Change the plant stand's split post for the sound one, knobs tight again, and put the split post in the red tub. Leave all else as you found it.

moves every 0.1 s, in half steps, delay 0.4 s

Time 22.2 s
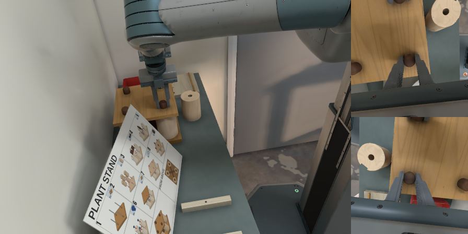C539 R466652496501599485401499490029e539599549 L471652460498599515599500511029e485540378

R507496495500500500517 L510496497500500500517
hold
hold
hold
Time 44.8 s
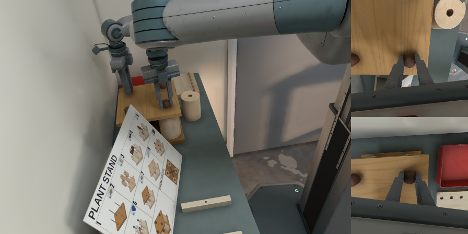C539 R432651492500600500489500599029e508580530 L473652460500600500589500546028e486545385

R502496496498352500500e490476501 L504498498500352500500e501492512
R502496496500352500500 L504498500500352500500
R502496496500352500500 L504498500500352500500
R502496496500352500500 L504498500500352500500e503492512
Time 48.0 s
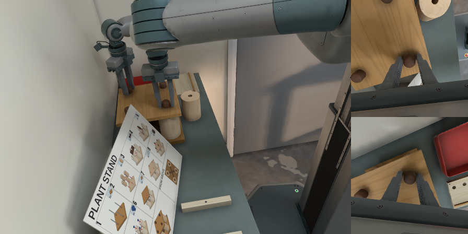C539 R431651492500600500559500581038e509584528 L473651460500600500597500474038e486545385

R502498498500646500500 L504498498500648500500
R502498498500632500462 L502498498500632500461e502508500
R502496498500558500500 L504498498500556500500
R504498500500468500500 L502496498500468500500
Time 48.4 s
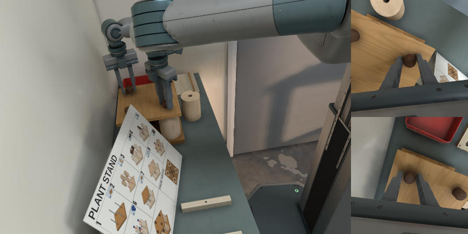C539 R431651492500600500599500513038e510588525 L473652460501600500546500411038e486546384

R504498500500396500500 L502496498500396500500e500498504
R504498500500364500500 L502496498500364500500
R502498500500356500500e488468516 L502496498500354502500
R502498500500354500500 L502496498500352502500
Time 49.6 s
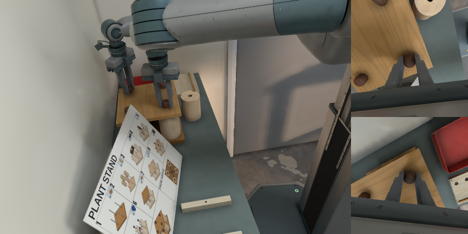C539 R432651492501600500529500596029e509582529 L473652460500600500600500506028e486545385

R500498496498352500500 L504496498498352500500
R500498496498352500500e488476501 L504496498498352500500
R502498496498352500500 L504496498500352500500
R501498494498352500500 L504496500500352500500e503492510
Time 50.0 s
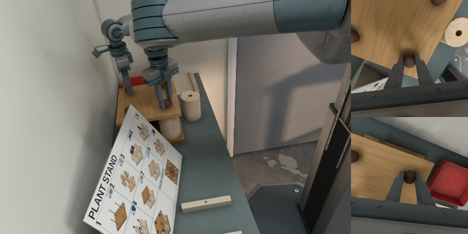C539 R432651492500600501450499587029e508578530 L473651460500600501564500577028e486544385

R501498494500352500500 L504496500500352500500
R501498494500352500500 L504496500500352500500e504488514
R503498494500352500500 L504496500500352500500
R503498494500360500500 L504496500500360500500e503490512
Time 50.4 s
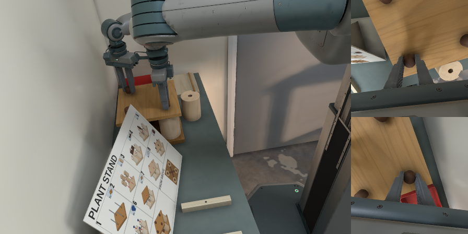C539 R431651492500600500403500523029e507575532 L473651460500600500487500599028e486542386

R503498494500398500500 L504496500500398500500
hold
R503498494500478500500
hold
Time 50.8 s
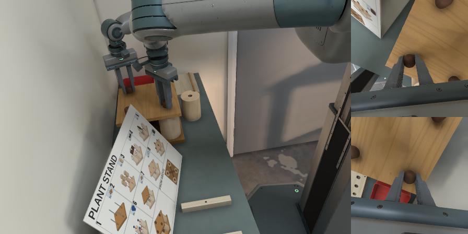C539 R431651492500600500417500445029e506572533 L473651460499600500419500558028e487540387

hold
hold
R503498496500546500510 L504496500500546500510
R503498496500592500500 L504496500500592500500e500512498
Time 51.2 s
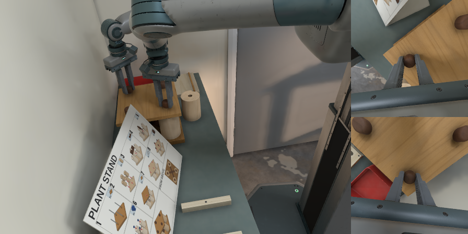C539 R431651492500600500433500426029e506571533 L473651460499600500407500537028e487539388

R503498496500630500500e499516490 L504498498500630500500
R504498498500644500500 L502500496500642500500
R502496498500646500500 L500498496500646500500
R502496498500648500500 L500498498500646500500e500518496
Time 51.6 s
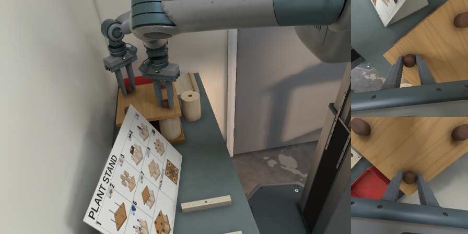C539 R431651492500600500421500439039e506571533 L473651460500600500415500553038e487540388

R502496498500648500500 L502498498500648500500
R504498498500648500500 L502498498500648500500
R504498500500646500500e500518486 L504498498500648500500e500514498
R504498498500646500500 L502498498500648500500
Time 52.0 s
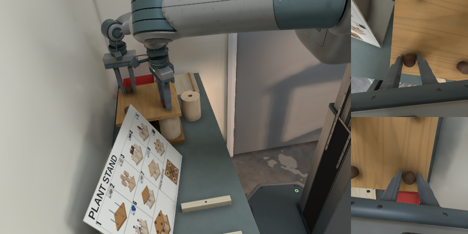C539 R431651492499600500401499515039e507574532 L473651460500600500479500598038e486542386

R504498498500646500500 L502498498500648500500
R502498498500648500500 L502498498500646500500e500514502
R502496498500648500500e500520482 L504498498500646500500
R502498498500648500500 L502498498500646500500
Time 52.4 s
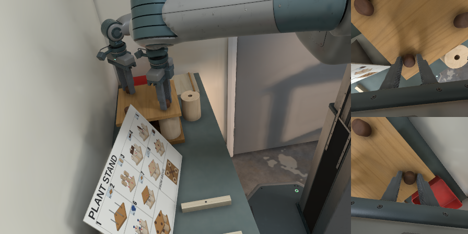C539 R431651492500600500443500582039e508578531 L473651460500600500557500582038e486543385

R504496498500648500500 L504496498500648500500
R504498500500648500500 L502498498500648500500e502512498
R504498498500648500500 L502498498500648502500
R502496498500646500500e500520480 L502498498500648502500e500506502
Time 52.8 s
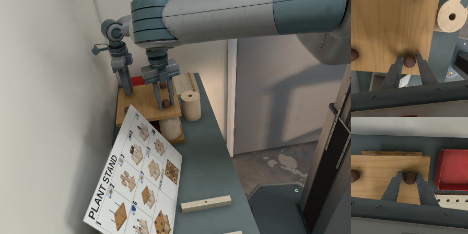C539 R431651492500600500521500598039e508581529 L473651460500600500599500515038e486544385

R502498498500646500500 L504498498500648500500
R502498500500646500500 L504498498500648500500e500510502
R504498498500648500500 L504498498500646500500
R504498498502632500461 L502498498502632500462e500506502
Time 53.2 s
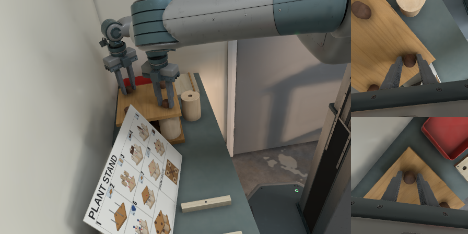C539 R431651492500600500586500551039e509585527 L473651460500600500578500437038e486546384

R503496496502556500500 L502498498502556500500
R502496498500468500500 L502498498502468500500
R504496498500396500500 L502498498500396500500e501504506
R504496498500364500500e488468516 L502498500500364500500
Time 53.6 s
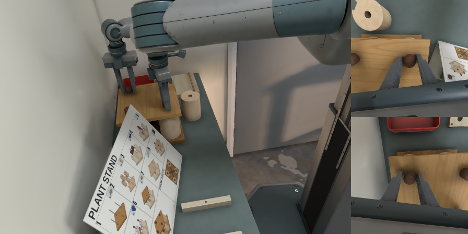C539 R431651492500600500596500473036e510590524 L473651460500600500509500400028e486547384

R502496498500356500500 L502498500500356500500
R502496498500354500500 L502498498500354500500e501500506
R502496498500354500500 L502498498500354500500
R502496498500352502500 L502498498500352500500e501498508
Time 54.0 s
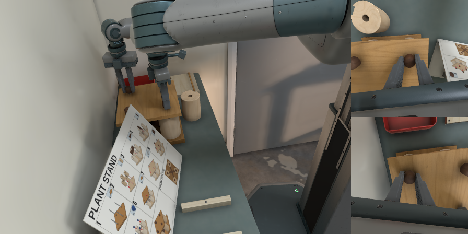C539 R431651492500600500600500505028e510588525 L473651460500600500540500408028e486546384

R502496498500352502500 L502498498500352500500
R502496498500352500500 L502498498500352500500
R502496498500352500500 L504498498500352500500e501500508
R502496498498352500500 L504498498500352500500
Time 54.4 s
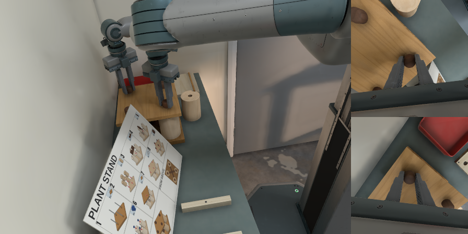C539 R432651492501600500565499576028e509584528 L473651460500600500594500466028e486545385

R502496496498352500500 L504498498500352500500e501494512
R502496496498354500500 L504498498500352500500
R502496496498354500500e488474503 L504498498500352500500
R502496496498352500500 L504498498500352500500e501498512
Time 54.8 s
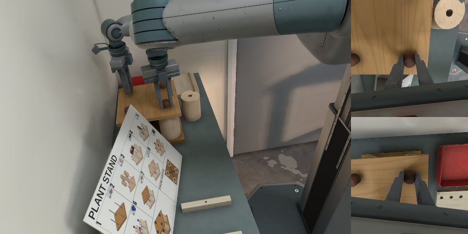C539 R432651492500600501489499599028e508580530 L473651460500600500589500545028e486544385

R502496496500352500500 L504498498500354500500
R502496496500352500500 L504498498500354500500e502494516
R502494496500352500500 L504496500500354500500
R502494496500352500500 L504494500500352500500
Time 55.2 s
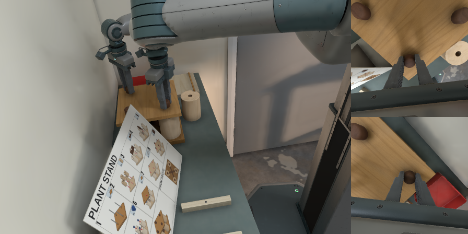C539 R432651492500600500420499560028e507576532 L472651460500600500527500596028e486543385

R502492496500352500500 L504492500500352500500e503488510
R503490496500360500500 L504490500500360500500e503486510
R503492496500398500500 L504492498500398500500
L504496498500442500500
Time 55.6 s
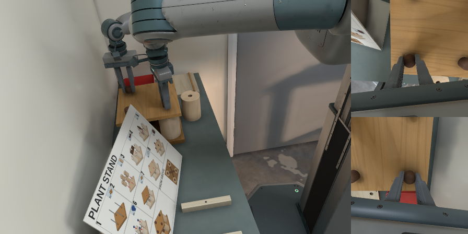C539 R431651492500600500402500482028e506573533 L473651460500600500449500586028e486541386

hold
hold
R503496496498498500500
hold
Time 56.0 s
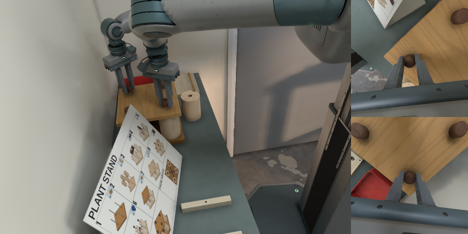C539 R431650492500600500431500427028e506570533 L473650460500600500408500539028e487539388

hold
hold
R504486498 L502486498
R504476498 L504474498
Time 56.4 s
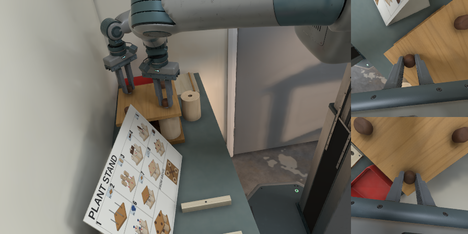C539 R431650492500600500433500426028e506570533 L473650460500600499407500536028e487539388

R506464497500504500500 L505464495502506500500
R512460503500508500500 L509466491500518500500
R527468509500518500500 L520480481500544500500
R547478521500532500500 L533494472500574500500
R574490531500550498500 L544506460500602500500
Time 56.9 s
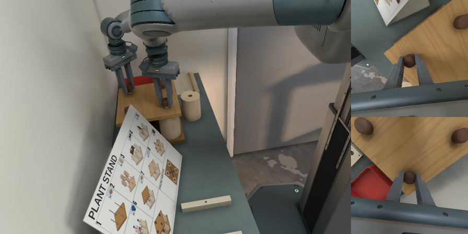C539 R431648492500600499433499425028e506569534 L473648460500600500407500537028e486537387

R598500541500566498500 L551514452500620500500
R614506545500578498500 L556518447500632500500
R625510549500586498500e583512587 L558522445500636500500e494496468
R629512551500588498500e589508586 L560524446500638498500e497494474
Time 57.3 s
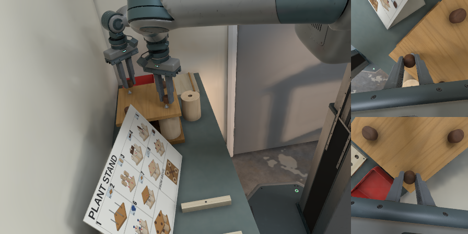C539 R436644494499600500425499433028e510568540 L476645457500600500420500560028e485535383

R629514553500590498500e559506555 L558524447498638498500e497494478
R631514555500590498500e596502577 L558526447498638500500e497502476
R629514553500590498500 L558526447500638500500e497502476
R631514555500590500500 L558530443500638500500e500504480
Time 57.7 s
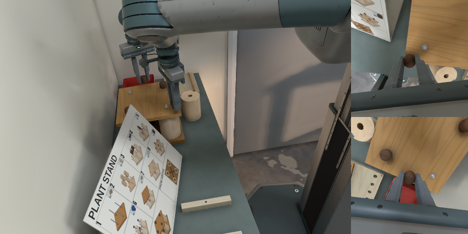C539 R453645501499600500404499470028e524570555 L484649449499600500479499598028e484535376

R629518553500590500500 L558530445500638498500e497518474
R621532550500584500500 L558536445498638500500
R608548543500576498500 L558540447500638500500e499558456
R584574532500558498500 L558546447500638500500e500572450
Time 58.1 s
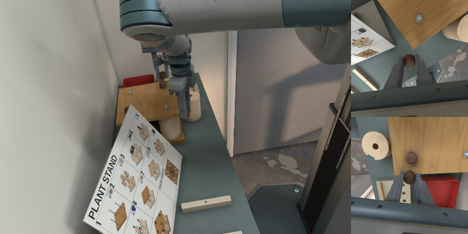C539 R474648510499600500402499520028e540570568 L493653441500600500553500585028e484534372

R559596521500540498500 L556556447500634498500e502582447
R533618510500522500500 L551572452500624500500e509598455
R517626504 L543586459500606500500e515610456
R508626501 L533600472500574500500e525630457
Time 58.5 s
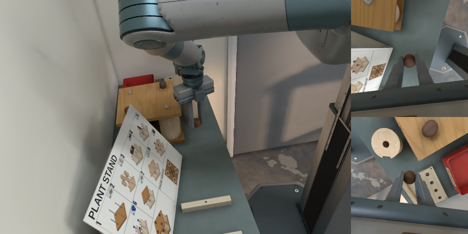C539 R493653518499600500421499562028e555569575 L502659433500600500597500523028e483541366

R504620500 L518610484e532632466
R502600500 L509606491500516502500
R502578498 L503594496
R502552498 L502570498e522562497
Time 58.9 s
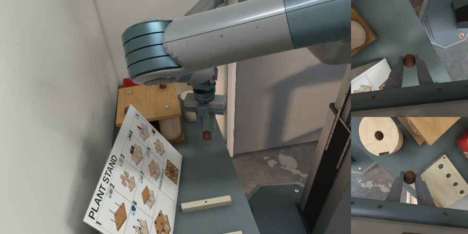C539 R498672521500600500430500572028e557576574 L510671425501600500591499458028e485558359

R502534498 L502548500e517548494
hold
R502506498 L502510498
R502500498
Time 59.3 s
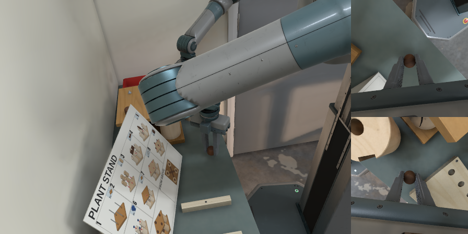C539 R498688521500600500430500572028e556583570 L511688424500600500585499447028e490574357

hold
hold
hold
hold
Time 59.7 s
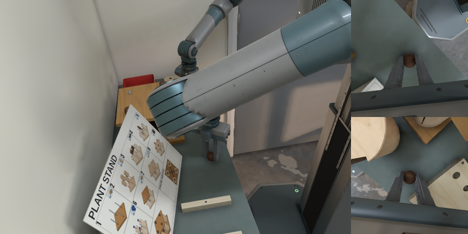C539 R498692521500600500430500572028e556585569 L511692424500600500585500447028e492578356

hold
hold
hold
R502498498500500500518 L500498500500500500518
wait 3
R502492498 L502492498
R502482498 L502480498
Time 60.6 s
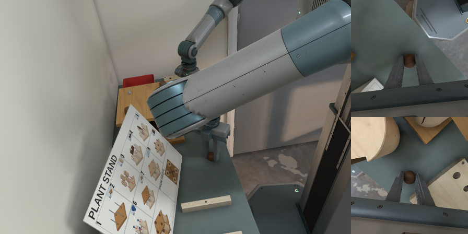C539 R498692521500600500430500572045e556585569 L511692424500600500585500447045e491578356

R502460500 L502454498
R502434500 L504422498
R502406498 L496394500
R502380498500502500500 L481380506
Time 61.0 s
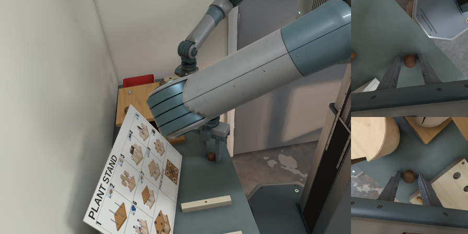C539 R498691521500600500430500572046e556585569 L511691424500600500585500448046e491577356

R497366494500510500500 L454380518
R486358488500528500500 L421390530e477406509
R473366475500554498500 L394402543e480412521
R457380461500582498500 L375414551e485426528
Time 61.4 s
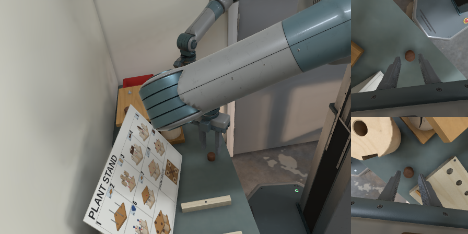C539 R498679520500600500430500572046e558579573 L510677425500600500585500448046e488568354

R446400452500604498500 L366426554500498500500e490446535
R439420445500618500500 L362434557e493458543
R437438443500624500500e428522456 L360440557
R437450443500626500500 L358442559
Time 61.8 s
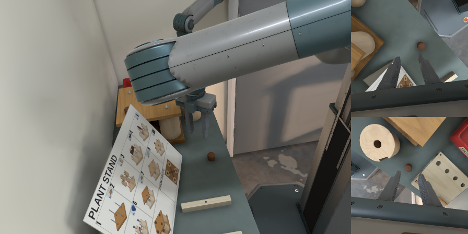C539 R495657518499600500450500586046e556572575 L496661431500600500585500448046e485554356

R435456443500626500500 L358444559502498502500
R437462443500626500500 L358446559
R437466445500622500500 L360450557
R441470449500614500500 L364452555500498502500e517510611
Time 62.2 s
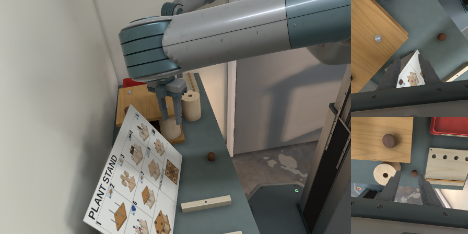C539 R484646509500600500514500599046e545575569 L473651440501600499586499448046e484547364

R450478456500598500500 L381460549e524510614
R463486464500576500500 L406470538
R477496477500550500500 L439488526
R488506485 L467504512
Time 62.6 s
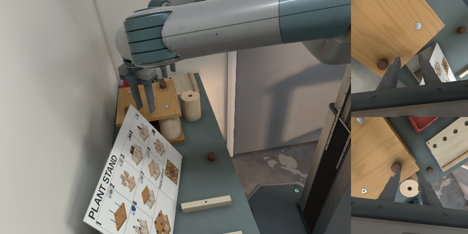C539 R474640501500600500573500568046e535580560 L449643450501600500586499449046e485548377

R497510492500510502500 L488512501
hold
L502504496
hold
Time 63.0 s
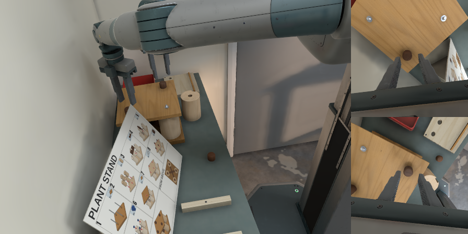C539 R468639496501600500592499539046e530582554 L436640456501600500586499449046e488550391

hold
hold
hold
hold
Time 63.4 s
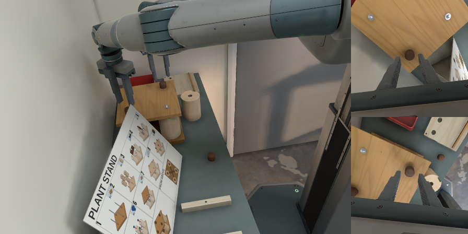C539 R468641496500600500593500538046e530583554 L436641456500600500586500449046e489551392

L505498495
hold
R502498498
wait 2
R502508498 L504506498
R502520500 L504518498
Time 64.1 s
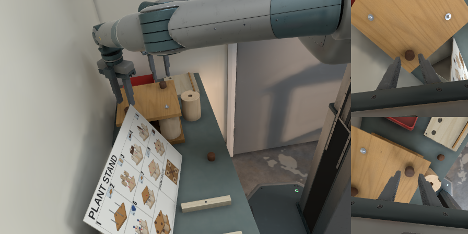C539 R468641496500600500593500538046e530583554 L436641456500600500586500449046e489551391

R504540500 L504538498
R504556500 L504554498
R504556498 L502552496
R502544498 L504542498
R502524498 L504522498
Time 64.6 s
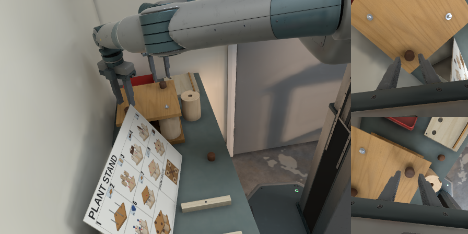C539 R468644496500600500593500538046e531584554 L436644456500600500586500449046e489553392

R502510498
L503502496
hold
hold
